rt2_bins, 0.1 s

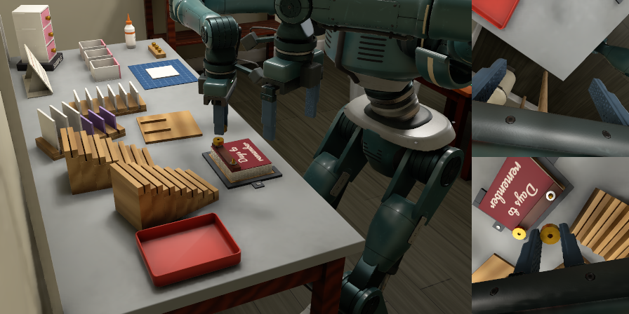R 423 -77 930, 0 -1 -100, 73 68 -1, 25. L 432 158 1040, 0 1 -100, -98 -22 -1, 110. Base. Camera 1005 796 1464, -50 -70 -51, -82 58 0

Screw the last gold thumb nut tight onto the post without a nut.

0 128 131 117 128 128 140 223 128 128 128 128 128 128 0 128 128 128
